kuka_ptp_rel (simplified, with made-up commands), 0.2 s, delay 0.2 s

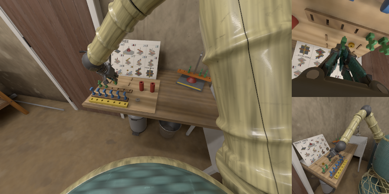R joints 143 -9 47 101 -79 -54 111, 734 178 105, 62 -18 -77, 28 96 0, 7. Torso joints 464. Base. Camera 133 -5 477, 72 -4 -69, -6 -100 0

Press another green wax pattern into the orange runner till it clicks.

PTP_REL {A1 0.88, A2 3.40, A3 -2.37, A4 2.18, A5 -1.19, A6 0.81, A7 -0.16}
GRIP(0.4)
